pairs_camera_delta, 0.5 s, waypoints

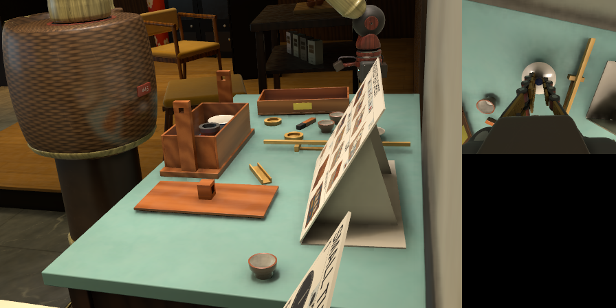R 385 -89 1505, 9 93 36, -9 37 -93, 16. Base. Camera 1313, -9 -93 -35

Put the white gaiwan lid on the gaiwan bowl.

position x=-38 y=-62 z=-18 rotation rx=-0.1 ry=-0.4 rz=-0.4 grip=-6 | base forward=+0 left=+0 turn_left=+0.0
